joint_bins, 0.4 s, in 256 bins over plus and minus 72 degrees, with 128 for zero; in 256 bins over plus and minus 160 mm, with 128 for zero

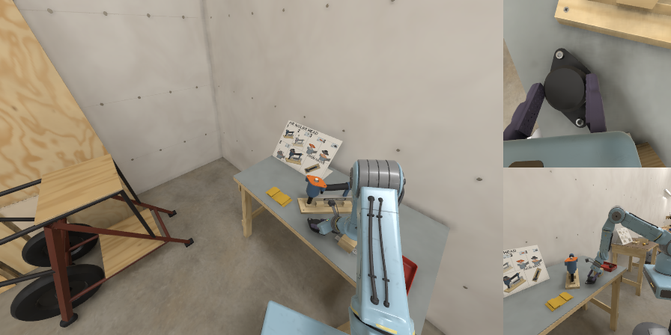R joints -7 55 -17 116 102 58 6, 592 50 851, 47 50 -72, 73 -69 0, 52. Torso joints 583. Camera 21 214 1582, 73 27 -63, 34 -94 0

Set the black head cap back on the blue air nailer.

126 113 127 129 115 121 145 153 128
